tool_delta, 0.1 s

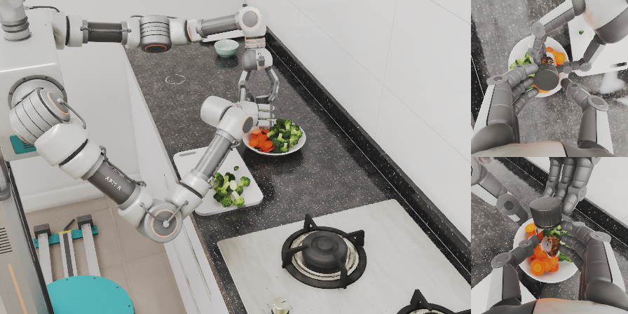R 72 936 1491, 54 49 69, 84 -28 -46, 33, tips 0 -25 144, 23 25 146, 0 26 146, -23 23 146. L 69 891 1529, 10 93 -36, -99 7 -8, 42, tips 0 28 145, 23 -27 147, 0 -32 147, -23 -26 146. Base. Camera 1934, 0 59 81, 100 1 0

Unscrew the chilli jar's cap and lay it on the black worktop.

R500500500500500500485t500533484i500482494m500480494r500485495 L500500500500500500495t500495500i500499500m500499500r500504500 B500500500
